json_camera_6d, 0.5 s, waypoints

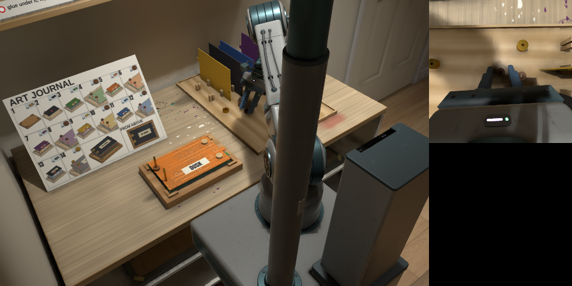R 118 -129 1402, -34 88 34, -64 -48 61, 34. Base. Camera 863, -5 -75 -66
{"arm": {"position": [0.118, -0.129, 1.402], "rotation": [-0.692, 0.007, -0.721, -0.636, -0.478, 0.606], "gripper": 0.034}, "base": [0.000, 0.000, 0.000]}

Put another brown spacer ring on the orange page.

{"arm": {"position": [0.118, -0.127, 1.403], "rotation": [-0.693, 0.008, -0.721, -0.635, -0.479, 0.606], "gripper": 0.000}, "base": [0.000, 0.000, 0.000]}
